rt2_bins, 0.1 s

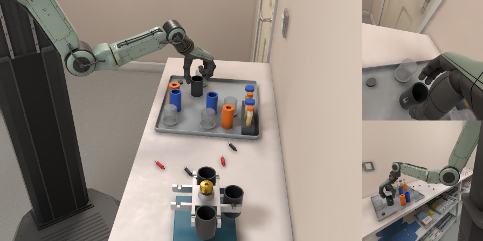R 170 591 84, 0 0 -100, 2 100 0, 63, tips 20 15 149, 31 97 150, 8 97 150, -13 48 79. Base. Camera 1317 -233 883, -68 44 -58, 54 84 0

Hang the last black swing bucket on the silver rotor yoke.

0 128 128 128 128 128 128 119 128 129 128 128 127 128 128 128 128 128 128 128 128 128 128
